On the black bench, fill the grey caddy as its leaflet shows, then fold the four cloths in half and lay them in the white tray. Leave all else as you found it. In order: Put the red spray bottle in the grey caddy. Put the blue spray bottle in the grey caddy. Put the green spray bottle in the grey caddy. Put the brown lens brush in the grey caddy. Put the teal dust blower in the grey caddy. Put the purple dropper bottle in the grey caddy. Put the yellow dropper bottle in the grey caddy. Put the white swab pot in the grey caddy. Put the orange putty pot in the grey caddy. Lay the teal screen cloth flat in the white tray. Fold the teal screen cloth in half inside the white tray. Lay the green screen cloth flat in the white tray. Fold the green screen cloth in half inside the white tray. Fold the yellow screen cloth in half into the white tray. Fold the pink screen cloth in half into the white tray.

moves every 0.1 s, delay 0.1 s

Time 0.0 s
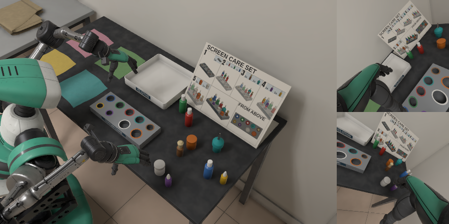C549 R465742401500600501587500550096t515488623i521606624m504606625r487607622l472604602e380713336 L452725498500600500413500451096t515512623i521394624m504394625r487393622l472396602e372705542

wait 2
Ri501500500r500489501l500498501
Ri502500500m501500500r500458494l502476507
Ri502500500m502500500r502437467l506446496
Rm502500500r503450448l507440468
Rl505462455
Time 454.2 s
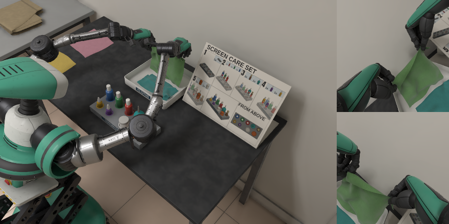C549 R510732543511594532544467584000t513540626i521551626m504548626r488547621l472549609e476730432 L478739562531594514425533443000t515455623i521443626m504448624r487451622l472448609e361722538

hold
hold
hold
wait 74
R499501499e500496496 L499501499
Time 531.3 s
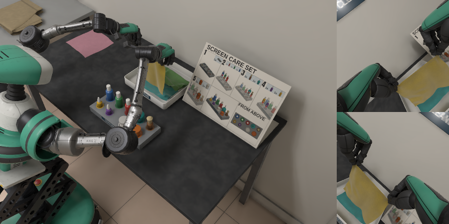C549 R492723520510596526548473584000t514541626i521549625m503549626r488547622l472549609e458729417 L464723548525596512422527443000t514457625i523448626m504450626r487454622l472451609e353711541

hold
hold
hold
hold
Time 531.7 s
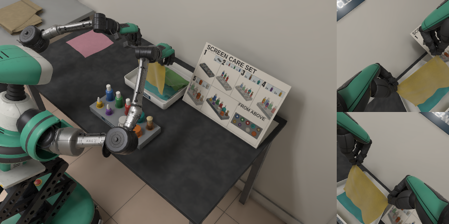C549 R492723520510596526548473584000t514541626i521549625m503549626r488547622l472549609e458729417 L464723548524596512422527443000t514457625i523448626m504450626r487454622l472451609e352711541

hold
hold
hold
hold
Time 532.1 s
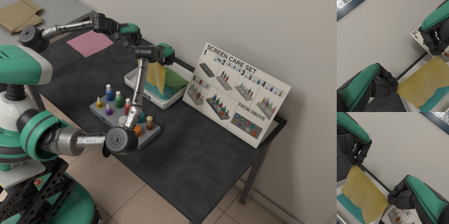C549 R492723520510596526548473584000t514541626i521549625m503549626r488547622l472549609e458729417 L464723548524596512422527443000t514457625i522448626m504450626r487454622l472451609e352711541

hold
hold
hold
hold
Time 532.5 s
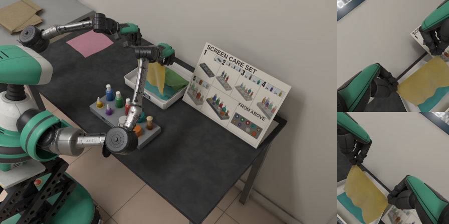C549 R492723520510596526548473584000t514541626i521549625m503549626r488547622l472549609e458729417 L464723548524596512422527444000t514457625i523448626m504450626r487454622l472451609e352711541

hold
hold
hold
hold
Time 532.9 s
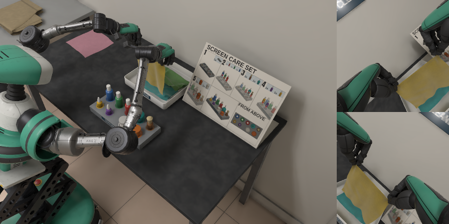C549 R492723520510596526548473584000t514541626i521549625m503549626r488547622l472549609e458729417 L464723548524596512422527444000t514457625i522448626m504450626r487454622l472451609e353711541

hold
hold
hold
hold
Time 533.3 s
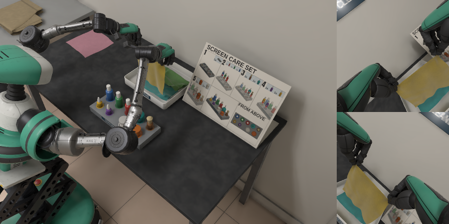C549 R492723520510596526548473584000t514541626i521549625m503549626r488547622l472549609e458729417 L464723548524596512422527444000t514457625i522448626m504450626r487454622l472451609e353711541

hold
hold
hold
hold
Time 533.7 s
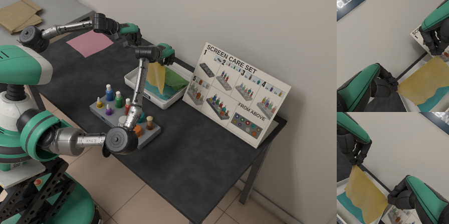C549 R492723520510596526548473584000t514541626i521549625m503549626r488547622l472549609e458729417 L464723548524596512422527443000t514457625i522448626m504450626r487454622l472451609e353711541

hold
hold
hold
hold
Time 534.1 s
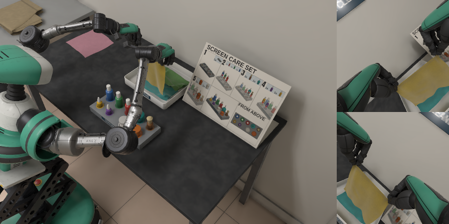C549 R492723520510596526548473584000t514541626i521549625m503549626r488547622l472549609e458729417 L464723548525596512422527444000t514457625i522448626m504450626r487454622l472451609e353711541

hold
hold
hold
hold
